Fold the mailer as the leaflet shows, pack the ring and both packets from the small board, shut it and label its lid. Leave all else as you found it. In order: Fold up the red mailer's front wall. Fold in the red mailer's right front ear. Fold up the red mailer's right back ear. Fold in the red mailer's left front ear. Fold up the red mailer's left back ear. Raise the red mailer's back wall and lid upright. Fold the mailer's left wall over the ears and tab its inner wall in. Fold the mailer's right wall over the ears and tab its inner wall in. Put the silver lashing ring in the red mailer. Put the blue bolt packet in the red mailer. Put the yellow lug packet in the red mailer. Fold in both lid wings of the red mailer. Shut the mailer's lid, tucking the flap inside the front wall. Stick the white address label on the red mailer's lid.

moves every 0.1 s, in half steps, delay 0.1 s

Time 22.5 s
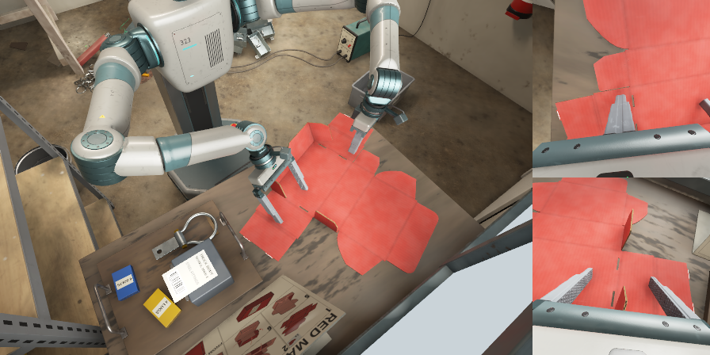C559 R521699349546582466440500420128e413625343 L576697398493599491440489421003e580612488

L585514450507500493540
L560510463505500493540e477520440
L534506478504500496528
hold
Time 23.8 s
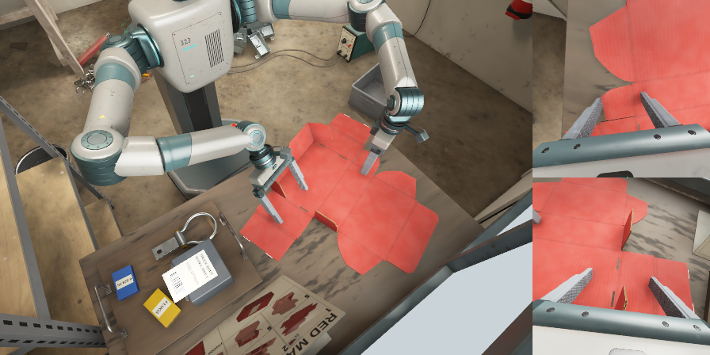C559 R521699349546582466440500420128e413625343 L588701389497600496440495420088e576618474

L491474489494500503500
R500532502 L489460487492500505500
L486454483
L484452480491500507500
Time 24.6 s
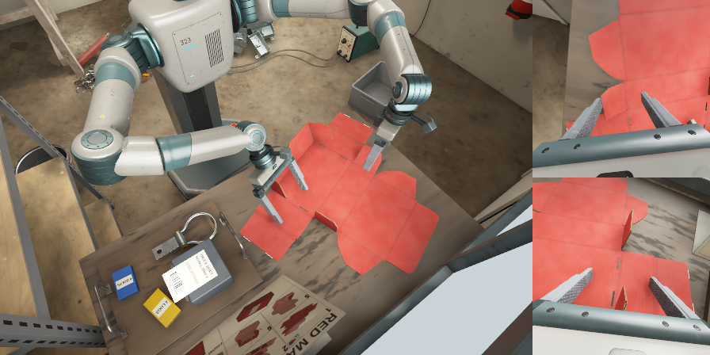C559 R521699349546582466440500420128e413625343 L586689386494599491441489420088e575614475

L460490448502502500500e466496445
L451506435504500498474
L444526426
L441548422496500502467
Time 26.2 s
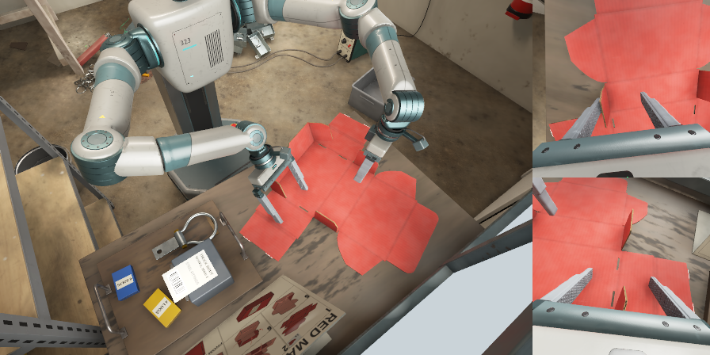C559 R521699349547582465440500420128e413625343 L579691377493600498441495420086e567616461

L524512538519502508460
L517508526511502505460
L510502515504500502460
L505500508502500500484
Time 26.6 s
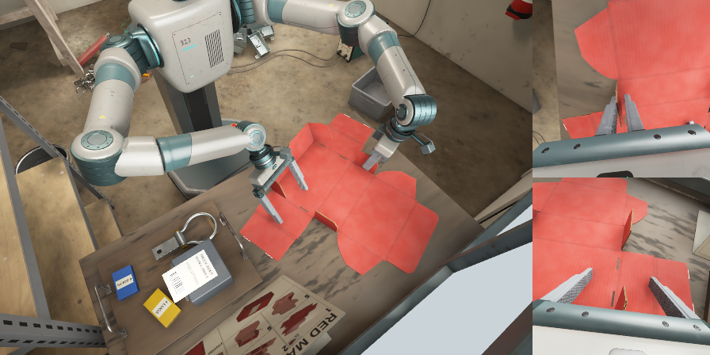C559 R521699349546582466440500420128e413625343 L583693383489599508440500420004e566620459

hold
hold
R500538502502502504500 L485490510498500496500e508476521
R500544500502504504500 L470478521493500493504
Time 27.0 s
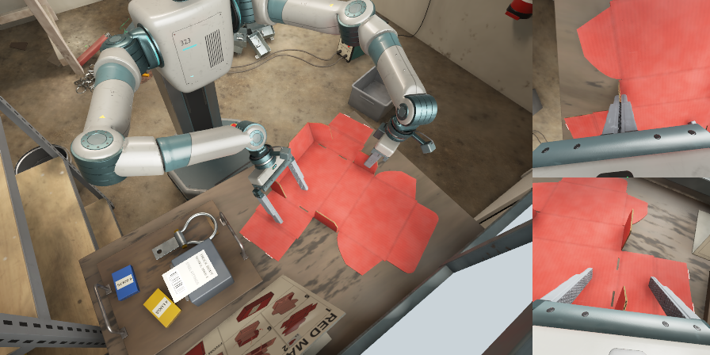C559 R521699349546582466440500420128e413625343 L583693383489599509440500420002e566620459

R500544500502506504500 L455472533491500487500
R500544500505508506500 L448474538488500485500
L448482538483500478500
L448490536479502472500
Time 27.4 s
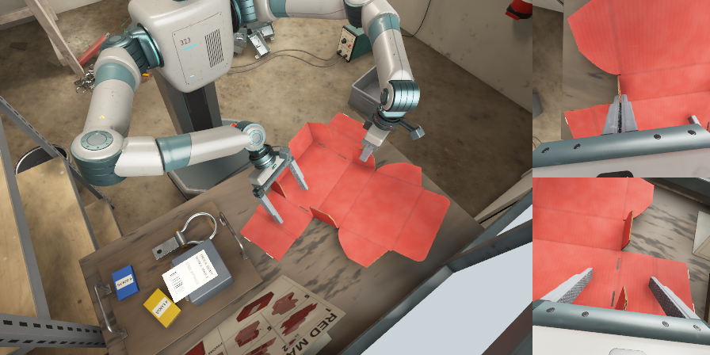C559 R521699350547581465440500420128e413626343 L579689388499600502441501419003e571611469

L448500536474502467500e512436571
L447508534474502465500e502440558
Re523512504 L449516534474502465500
L451524534476502466500e501472530
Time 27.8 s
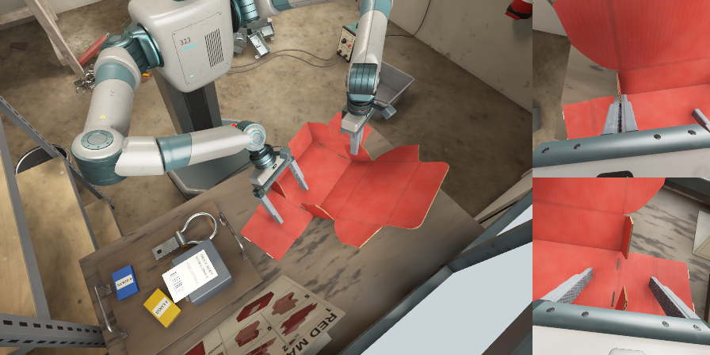C559 R521699350547581465440500420128e413625343 L572688393520597486441501419003e573600481

L453534531476504468500e506496517
L457540529479504472500e509514505
R500544500505506506500 L468550520486502481500
R498544500505504506500 L479556512
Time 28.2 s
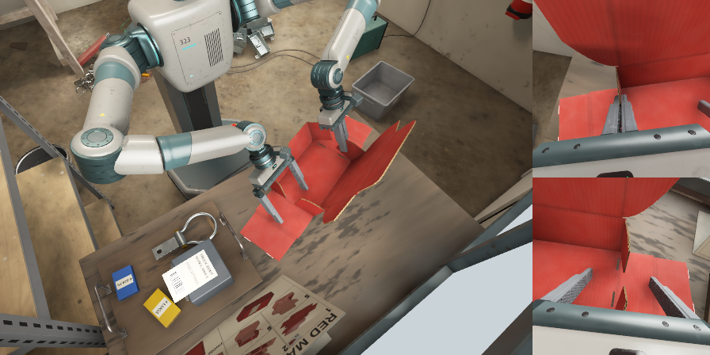C559 R521699350547581465440500420128e413624343 L566692397538588472441500419003e573597485

L489548505
L496538500
hold
hold
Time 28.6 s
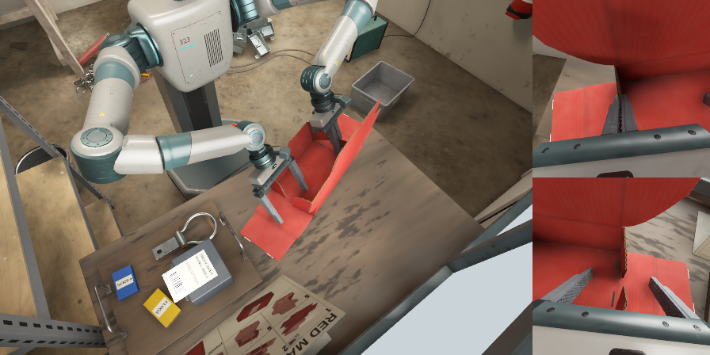C559 R521699350547581465440500420128e413625343 L563697399540587471441500419003e574600484

L504514496
hold
hold
R498518500500504500486 L504512496502502502490
R498490502495502492472
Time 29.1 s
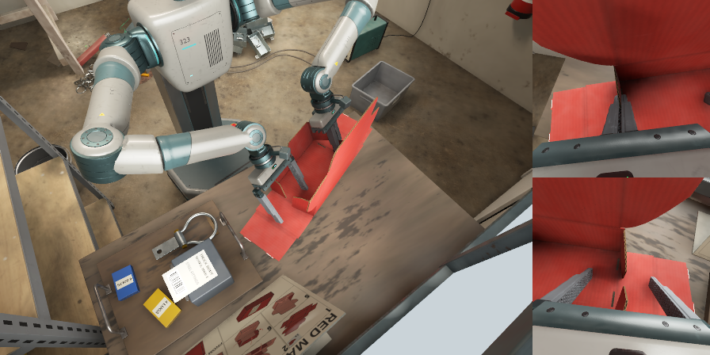C559 R521699350547581465440500420128e413625343 L563697399540587471441500419003e574600483

R498462502490502485500
R498440502486500481475
R501434506483498478500
R499452506483498478478
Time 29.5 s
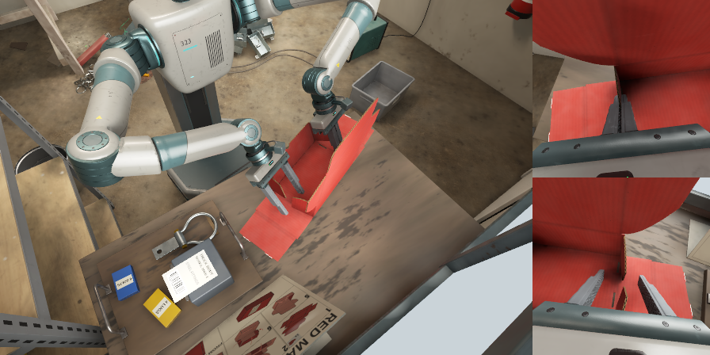C559 R522694350553575460440500420077e411625343 L564697398540587471440500420002e574600484

R503474506483498478500
R503486506484498480460
R505492508488500485460
R503496508493500491474
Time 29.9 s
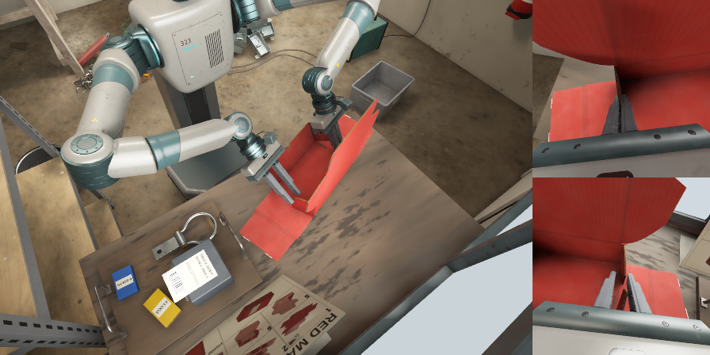C559 R522689350562564455441500419015e407626342 L564697398540587471440500420002e574600484

R505498508
L500510504500500500534
hold
hold
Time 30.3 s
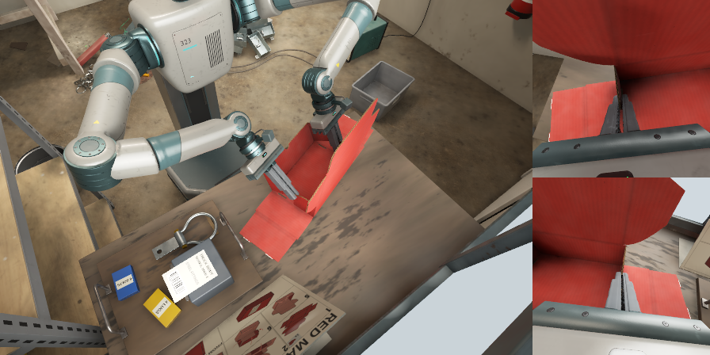C559 R522689351563562453441500420002e408628342 L564698398539587471440500420023e574600484

L500500502500500500500
R498500502500500502500 L498490502500500500534
R500508500507500511500 L498454500
R500516500517500522500 L496414504e487452524
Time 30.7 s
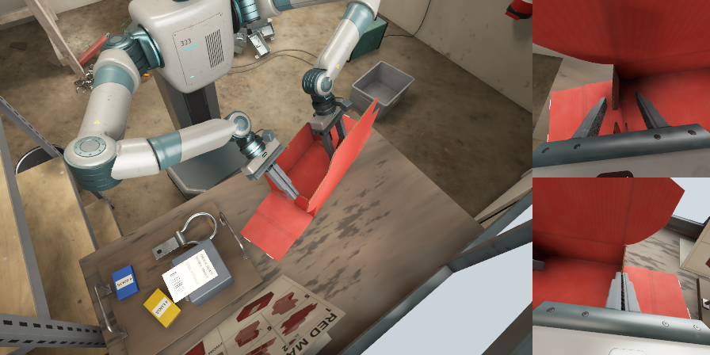C559 R522689351563562454441500419002e408628342 L564698398539587471440500420070e574601484

R502526500524500532500 L488384519e485432542
R502536500528500539500 L485380542502500504506e487430562
R504536500529500541500 L498406571510500515500
R502538500531500541500 L524440594517500528525
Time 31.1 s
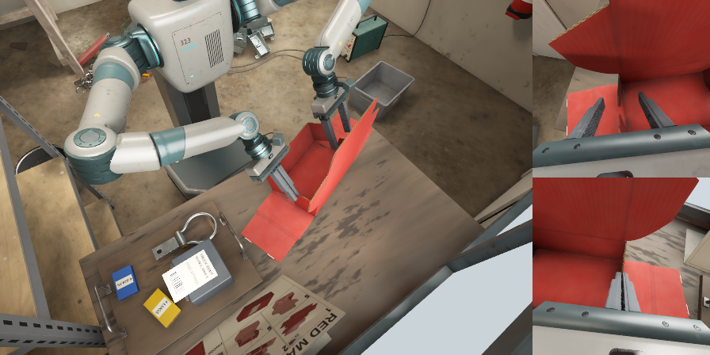C559 R523691351553575461441500419003e411623343 L562681402539588471440500420076e572592490

R504540500529500541500 L552482607522500540500
R504540498528500539500 L566516607525500546525
R504540498528500539500 L565554595525500546500e547568581
R502542498528500537500 L553584577525502544500e539574546
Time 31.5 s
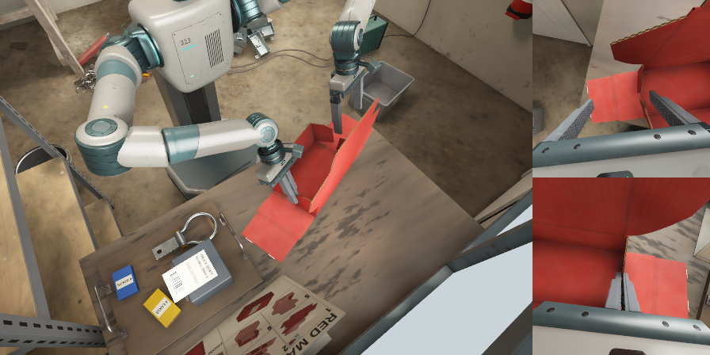C559 R523695351536589474441500419003e418619345 L570678418520596482440497420126e578593508

R502546498521500528500 L534610549522502538500e533578508
R500550500 L517620526517500530500e526576483
R498544500 L507592509512500519500
R498536500 L502552504
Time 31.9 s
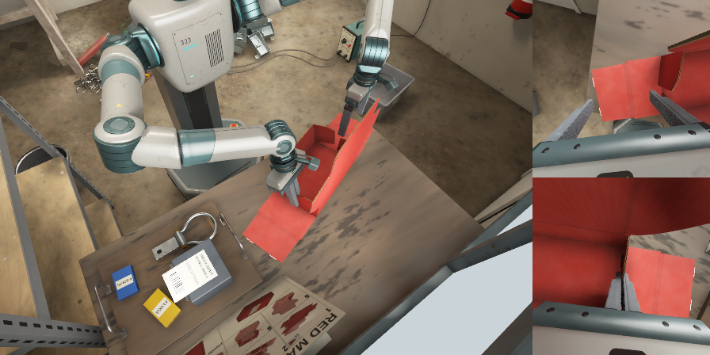C559 R524699351523596483441500419003e425620347 L576695426499600494441494420126e584605513

L498516500
hold
hold
hold
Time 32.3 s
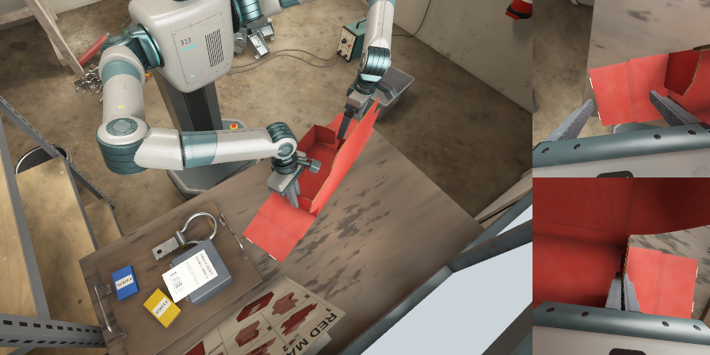C559 R524700351523596484441500419003e426621347 L576699426497600495441494420126e585609511

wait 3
L498498498
hold
hold
L504506496500498500500
L505512489
L498514482
L489508477
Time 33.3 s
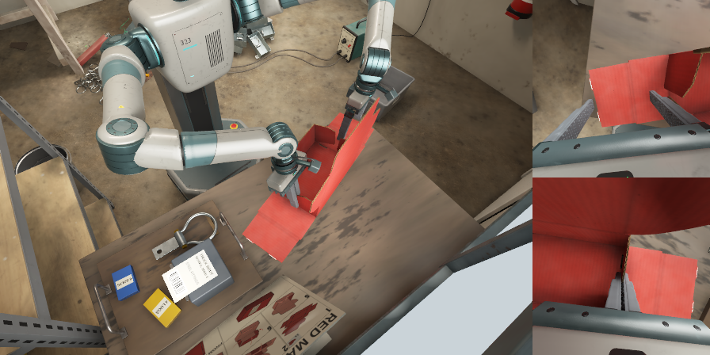C559 R524700351523596484441500419003e426621347 L576699426497600495441494419126e585609510

L488496481498500500500
L491482487494500503500
L491464487489500507500
L488448485483500512500
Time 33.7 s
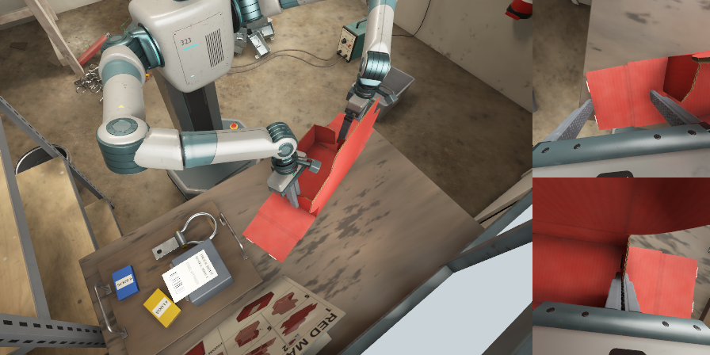C559 R524700351522596484441500419003e426621347 L576700424497600496442495419128e585609508

L486438481481500514500
L481436476477500515500e502496536
Re506506501 L477436472477502515500
L474440467477502515500
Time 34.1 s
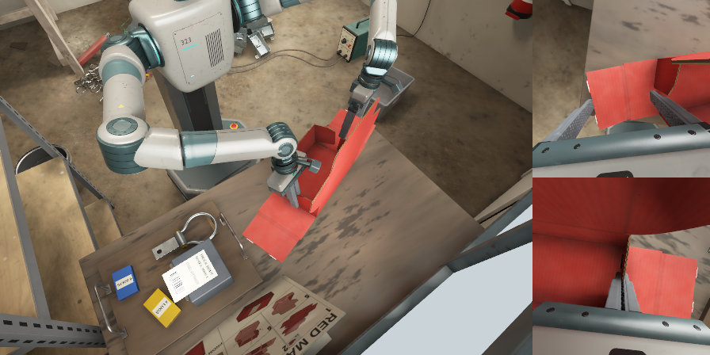C559 R524700351522596484441500419003e426621347 L575692423492599489443486419128e585608514

L470448461481502512500
L467458453
L462480448492500505500
L457504442496500502500
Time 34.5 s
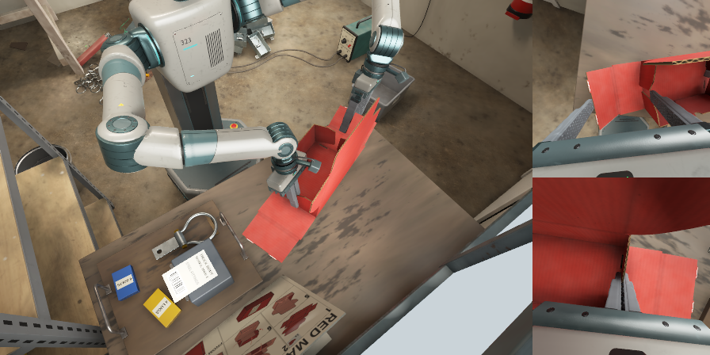C559 R524700351522596484441500419003e426620347 L572682419487597481443477421128e585606515

L457524436
L454538427e493510434
L451552421493502507500
L453566417491502507500
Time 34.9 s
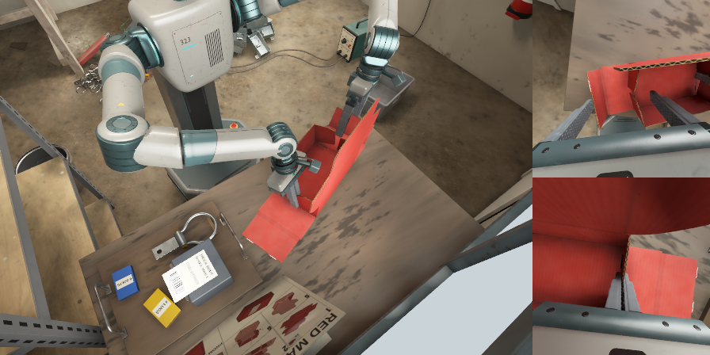C559 R524700351523596484441500419003e427620348 L567679411490598484443481420127e582602505

L459588416489502507500
L476600428488500503500
L513570474488500499500
L547522527491500489500e517506540
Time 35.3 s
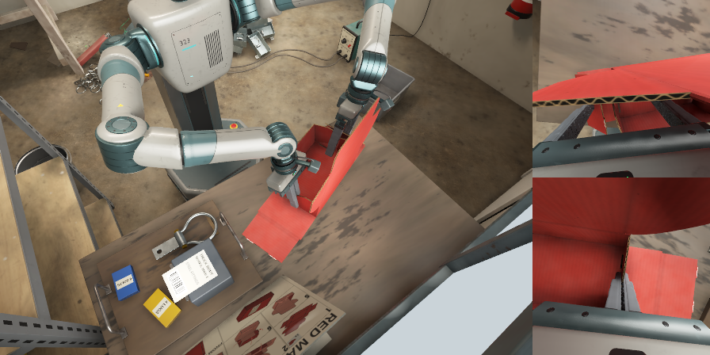C559 R524700351523596484441500419003e426620348 L560689398489598485443481420126e579606491

L573518564496500484500e522500568
L580532568498498484500e521506562
L554544536502498486500e510514519
L524542499505498487500e498510478
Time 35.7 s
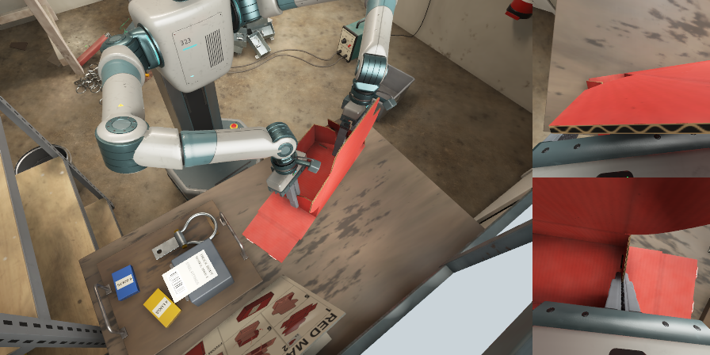C559 R524700351523596483441500419003e426620347 L569694405496598482442483420126e582607498

L495526474e489504455
L484506468501500494500
L485480475490500497500
L490462485480498500500
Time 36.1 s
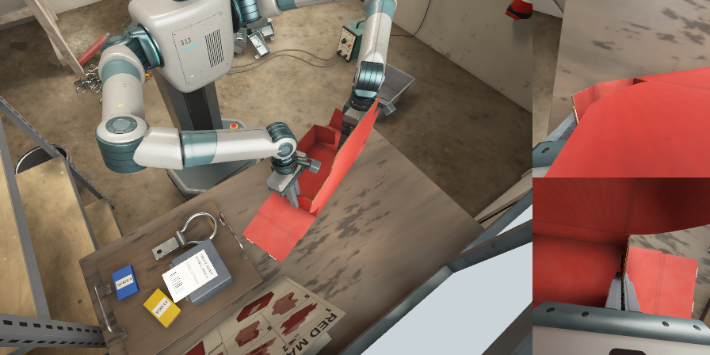C559 R524700351523596483441500419003e426620348 L571699404501599484442488419126e581607495

L491444487468498502500
L488436485464496502500
L488434481460494502500e512492571
L485434475458494503500e509494565
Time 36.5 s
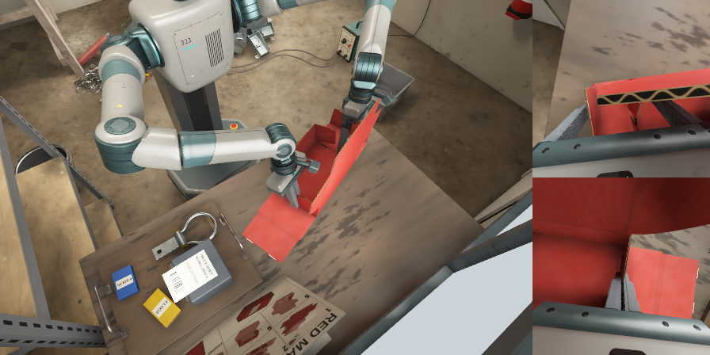C559 R524700350524596485441501419003e425620347 L571693403502596473443479421128e583606502

L482434468456492503500
L482440464454492503500
L481442458452490505500
L479446452450488505494
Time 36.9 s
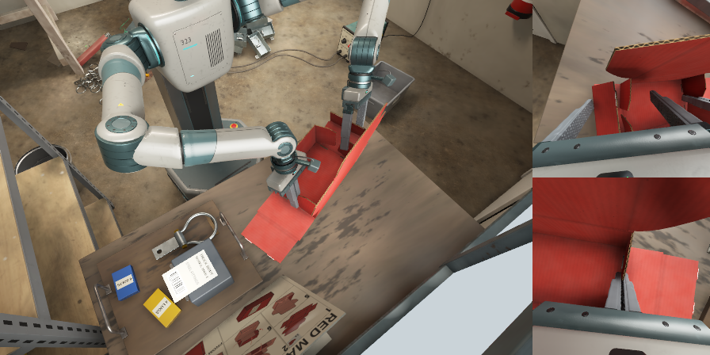C559 R524700350523596483441500419003e426620347 L570683400504588453446463425128e584605512

L478454448449486508500
L480466448447484508476
L485484451445484508500
L491500459447484508500
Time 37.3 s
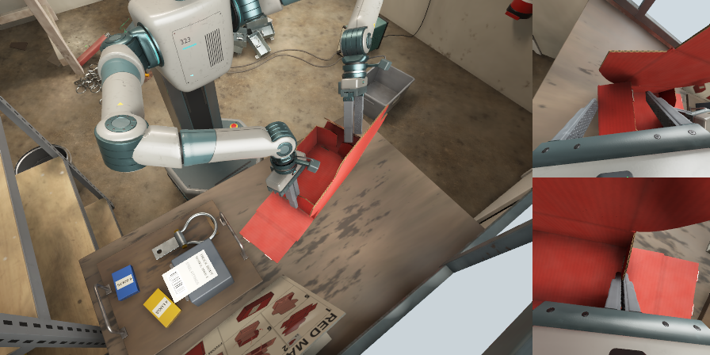C559 R524700350523596482441499420003e426620347 L568673394509575434452445432100e585606518

L499512470461488508500
L502520478475494507500
hold
hold
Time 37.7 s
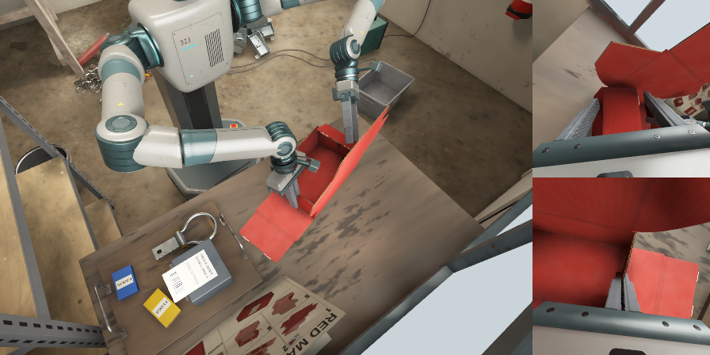C559 R524700350522596482440499420003e426620348 L567673389512559421459430441100e588617520

hold
hold
L498500500498500500479
hold
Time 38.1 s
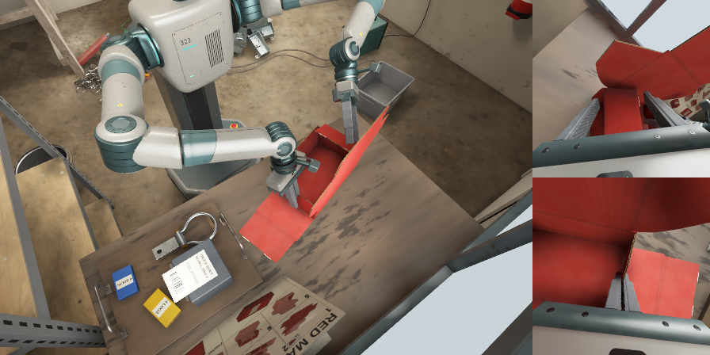C559 R524700350523596483440499420003e426620347 L567673389512557419459428444100e588619521

hold
hold
L505506493506500495484
L515522486514504482500e492472461
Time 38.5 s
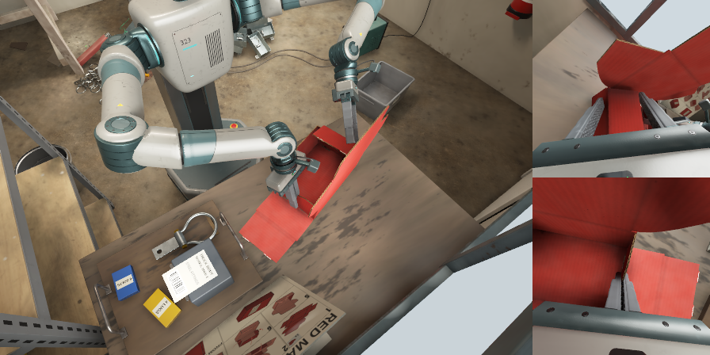C559 R524700350523596483440500420003e426620347 L567673389512557418459428444080e589620522

L520534484523504471481
L521544488528500463500
L513544493528496461490
L510548497528492459500
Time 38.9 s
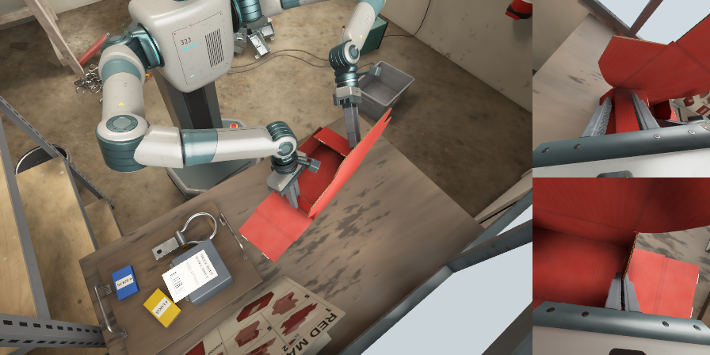C559 R524700350522596482440498420003e427619348 L570677388519563424450440438045e587614516

L506550497527492457496
L504554500527492457500e475484398
L502556498527494457500e470486393
L500564500529494457500e465492387
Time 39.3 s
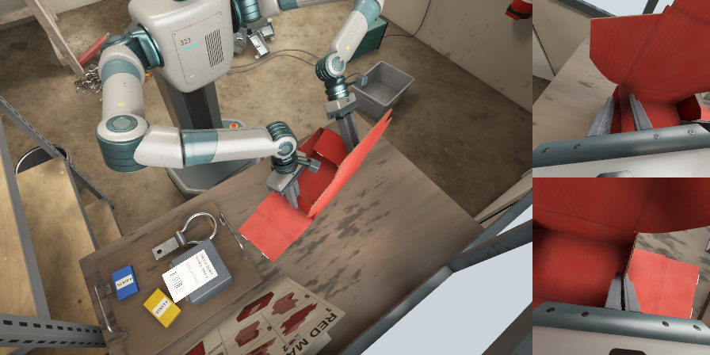C559 R524700350522596482440499420003e427619348 L571683387537566435441462429035e584611502

L502572502532494458500e461500384
L502578504534494458500e455506380
L507578509532496466500
L512576515
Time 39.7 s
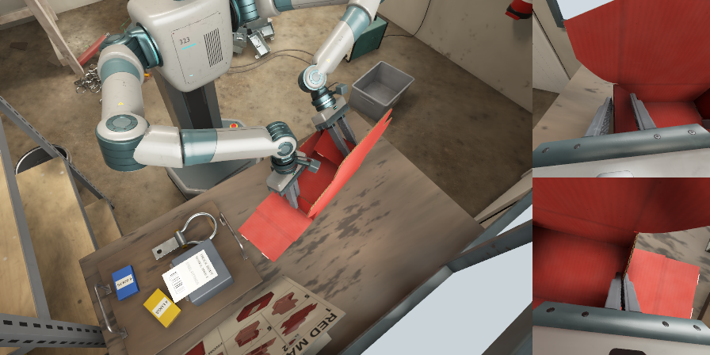C559 R524700350522596482440499420003e427620348 L570685386555560442437485424041e578608486

L516572520523498493490
L521570526520498502490
L521568526521496504490
hold
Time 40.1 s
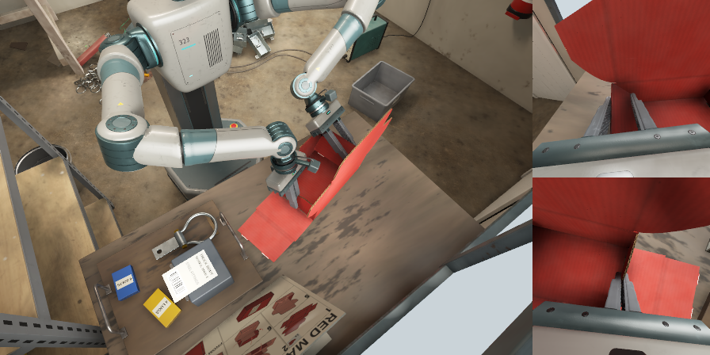C559 R524700350522596482440499420003e427620348 L570686386562555444436494424041e576608480

hold
L519562524523496504490
R498522504504498502517 L517576524e504534485
L515598527e512564485
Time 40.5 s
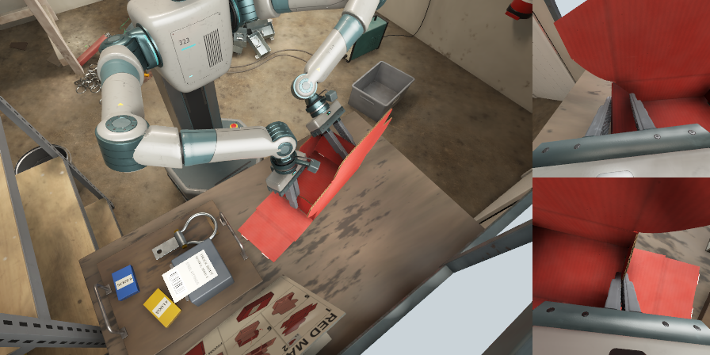C559 R524700350522596482440499420003e427620348 L570687386561556444435494424038e576608481

R503522510504496500500 L513610527e512572481
L515606527521496506490e508560483
L515590525521496506490
L517576524521494506490
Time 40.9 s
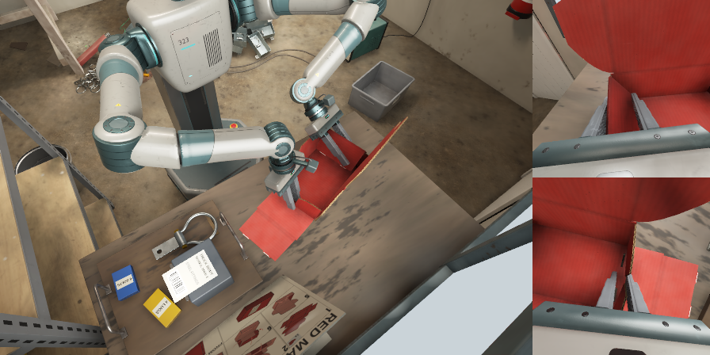C559 R523700351523596483441500420020e426620347 L570692387562555444435495424047e578615481

L517576524523494506490
L517574524523496504490
hold
hold
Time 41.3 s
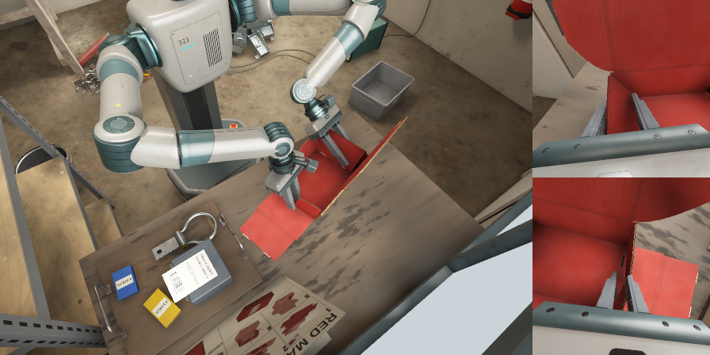C559 R523700351523596483441500419020e426620347 L570692387561556444436494424047e579616481

L517572522521496504500
hold
hold
hold
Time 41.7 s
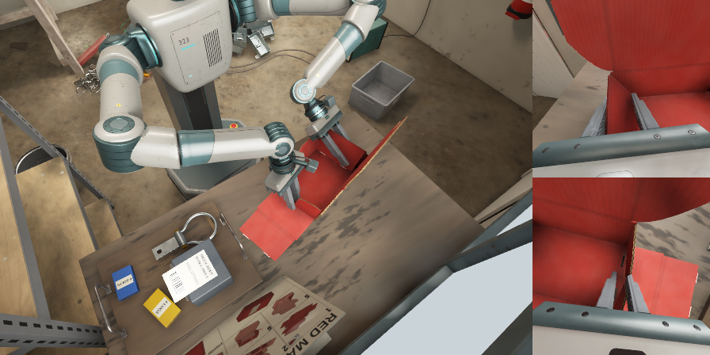C559 R523700351523596483441500419020e426620347 L570692387562556445436494423046e578616481

hold
hold
hold
hold
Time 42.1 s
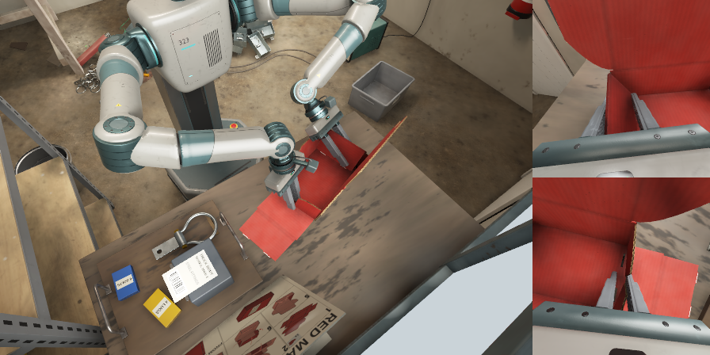C559 R523700351523596483441500419020e426620347 L570693387561558446436495423046e578615481

hold
hold
hold
hold
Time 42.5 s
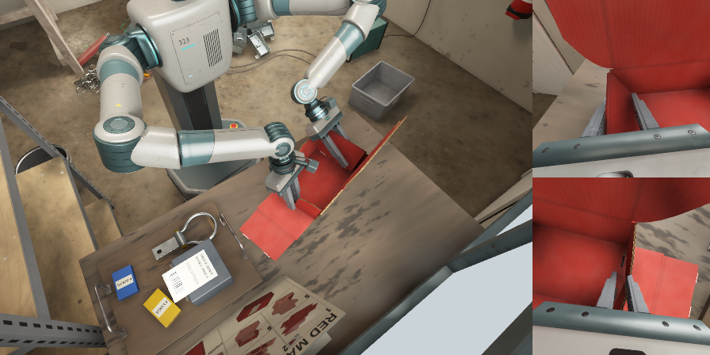C559 R523700351523596483441500419020e426620348 L570694387560560447436496423046e578615481

hold
hold
hold
L520552518508496495490
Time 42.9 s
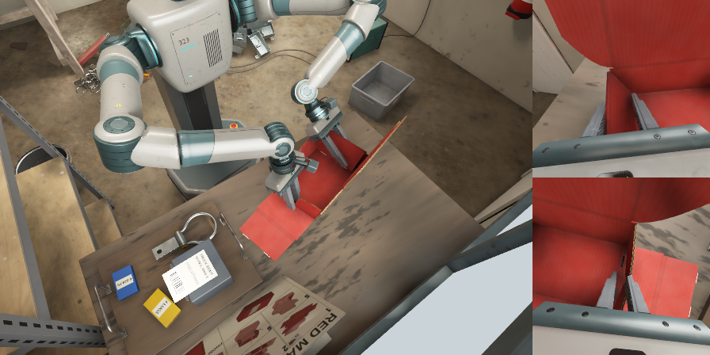C559 R523700351523596483441500419020e426620348 L570695388559561447436496423045e578615481

hold
hold
hold
L518550516506498495500
